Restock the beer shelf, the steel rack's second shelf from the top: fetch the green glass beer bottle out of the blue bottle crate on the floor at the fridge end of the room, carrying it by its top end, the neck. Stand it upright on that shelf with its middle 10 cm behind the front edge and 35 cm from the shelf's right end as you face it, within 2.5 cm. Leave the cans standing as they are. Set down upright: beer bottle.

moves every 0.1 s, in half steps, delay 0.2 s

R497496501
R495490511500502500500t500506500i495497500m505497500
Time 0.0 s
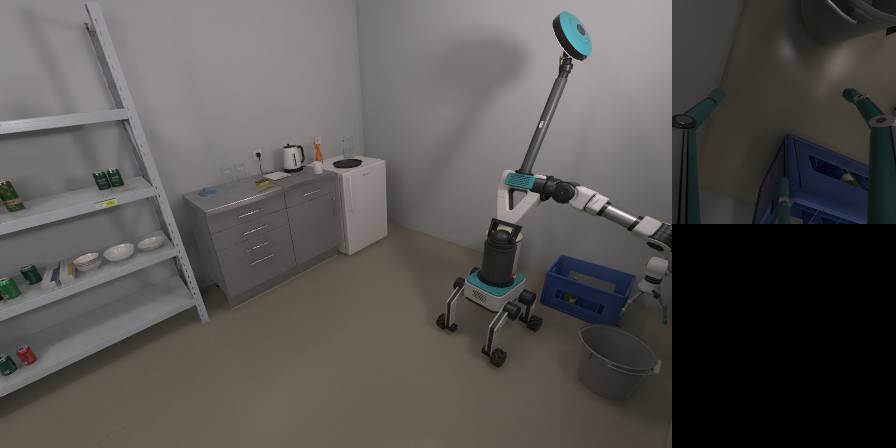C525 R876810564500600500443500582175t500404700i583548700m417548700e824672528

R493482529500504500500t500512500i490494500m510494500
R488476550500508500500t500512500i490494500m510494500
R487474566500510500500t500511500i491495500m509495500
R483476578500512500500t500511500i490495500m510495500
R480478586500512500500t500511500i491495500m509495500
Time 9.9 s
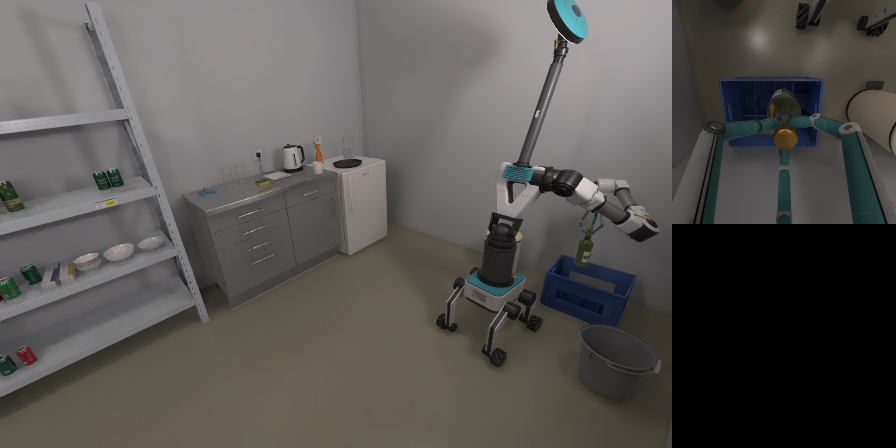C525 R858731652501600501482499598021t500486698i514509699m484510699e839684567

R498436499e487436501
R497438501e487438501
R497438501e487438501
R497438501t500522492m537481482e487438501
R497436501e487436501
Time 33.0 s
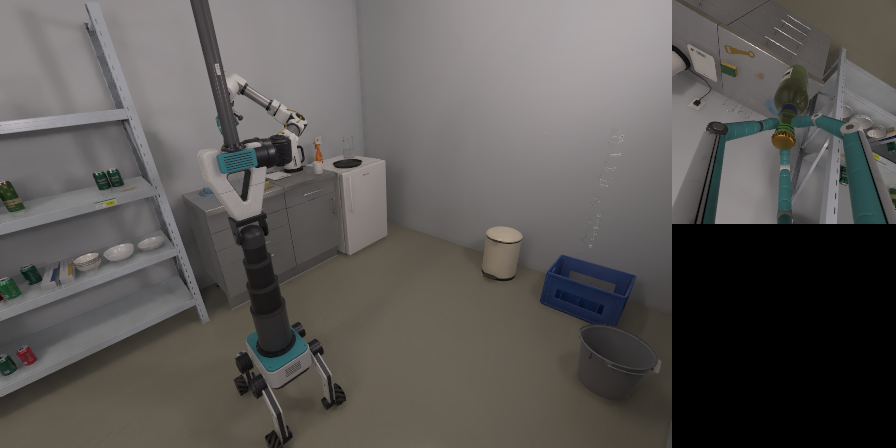C525 R338545678460577550421500438022t500486699i516510698m484511700e438539656

B520577502
B519577502
B519576502
B519575502
B519574502
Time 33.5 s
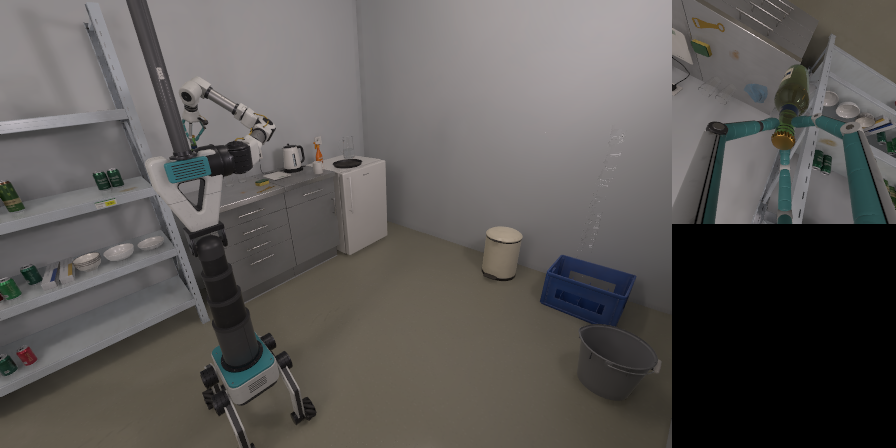C525 R299545661460577550422500438022t500486699i516510698m484511700e400539640

B518573502
B517572502
B517570502
B517569502
B517567501
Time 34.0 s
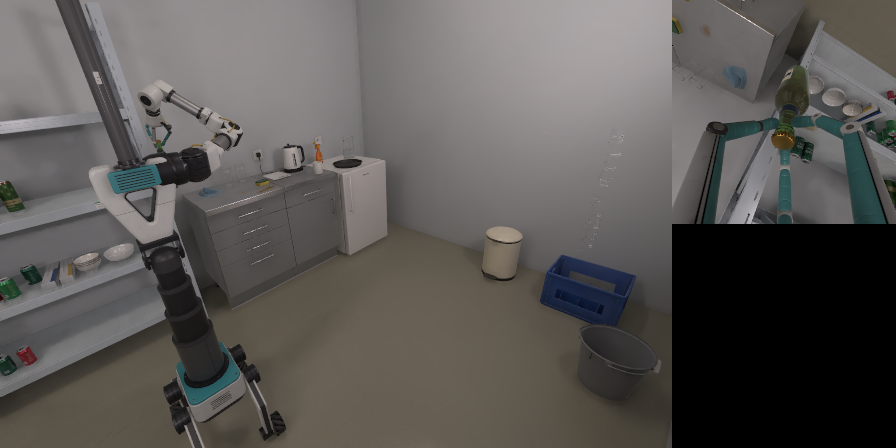C525 R262545644459577550422500437022t500486699i516510698m484511700e363539623

B516565501
B516562502
B515560502
B515557501
B514555501
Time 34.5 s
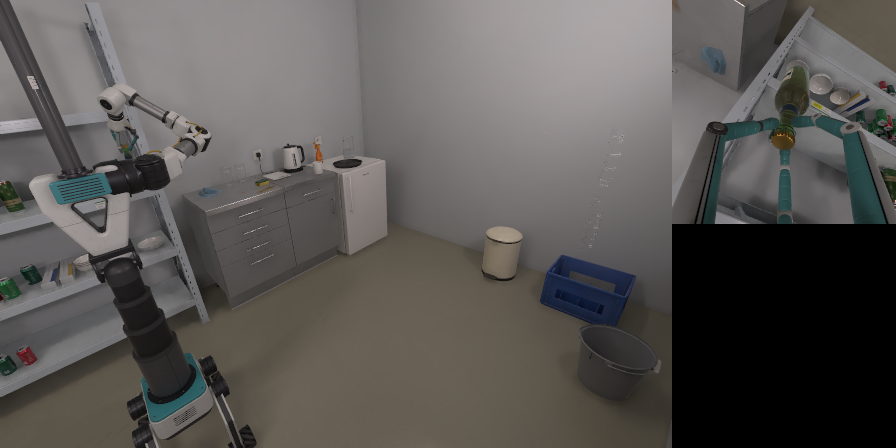C525 R229545628459577549423500437022t500486699i516510698m484511700e330539608

B513552501
B512550501
B511547501
B511544502
Rt501517494i465491488 B510540502
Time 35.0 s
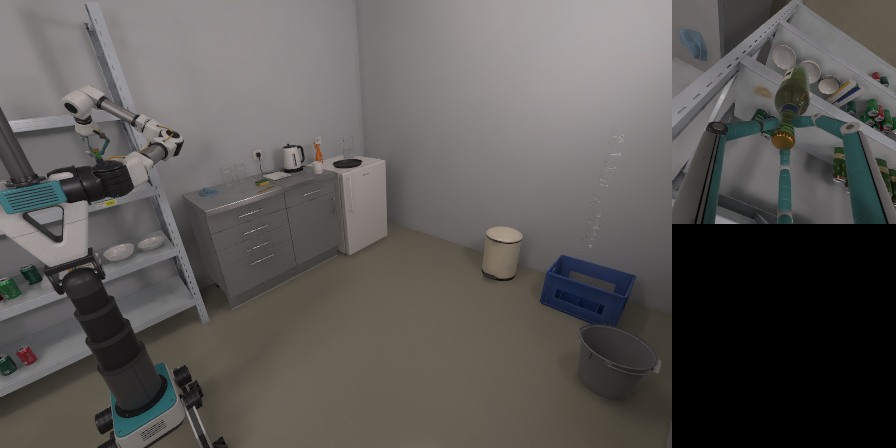C525 R202545615459577549423500436022t500486699i516510698m484511700e303539596

B509537501
B508533500
B508530500
B507527501
Rt501517494i467487488 B506524501
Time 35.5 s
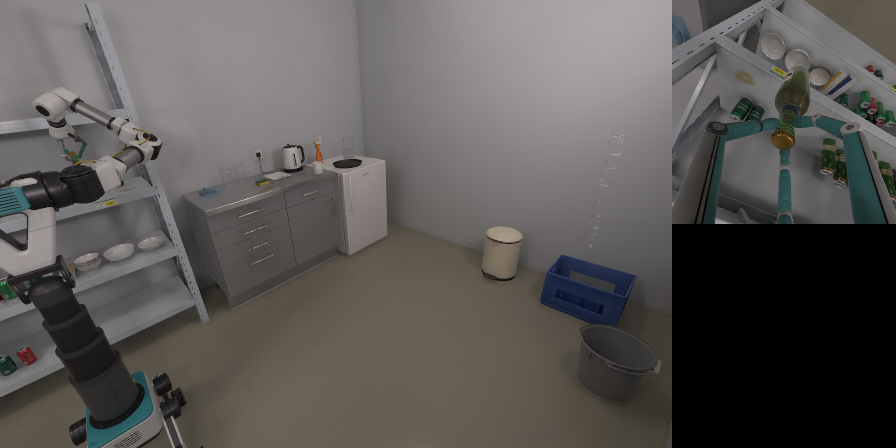C525 R182545606459577549423500436022t500486699i515511698m484511700e284539587

B505520501
Rt501517494i466485487 B504516500
B503512500
Rt501518494i468485488m540481478 B502508500
B501504500
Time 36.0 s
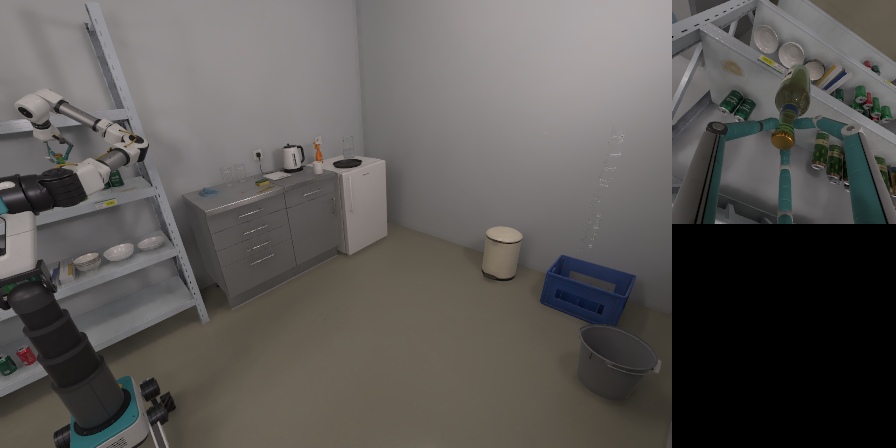C525 R171545601459577549423500436022t500486699i514513698m485511699e273539582

hold
Rt501518493
hold
hold
hold
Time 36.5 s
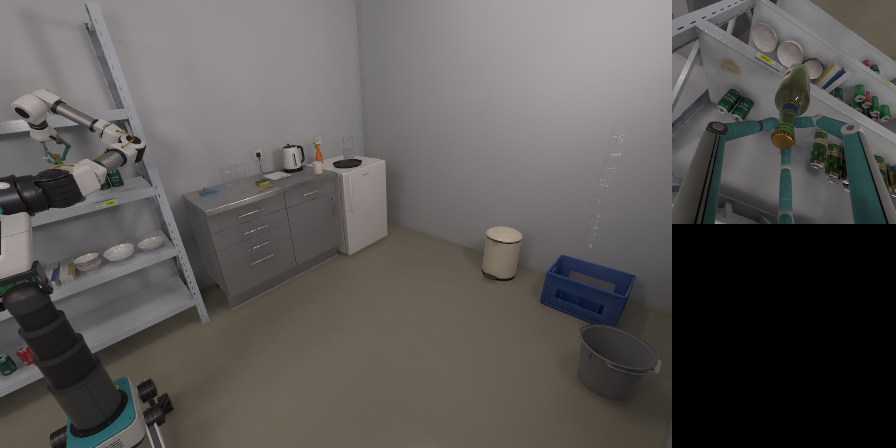C525 R169545600459577549423500436022t500485699i515511699m486511699e271539581

R483492512
R466494532t501519493m538480478
R445496556
R431500570
R425502578
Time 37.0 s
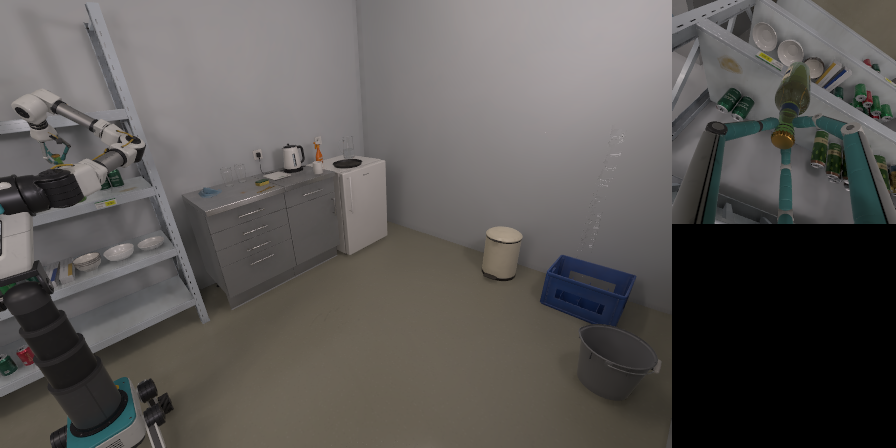C525 R167545602458577549423500436022t500485699i516511698m486511699e269539581

R422504581t501519493i467487488m537480478
R423508579t501519493
R429514576t501519493
R439518564t501519493
R452518551t501519493
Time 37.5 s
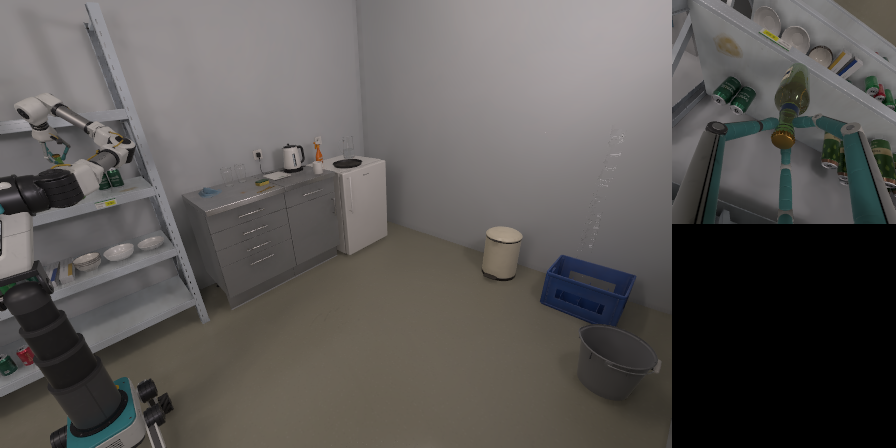C525 R152547618459577548423500436022t500485699i516511699m486511699e257539581

R466516534t501519493
R478514521t501520493i468486488
R488508508t501520492
R494500501t501520492
Rt501520492m536480479
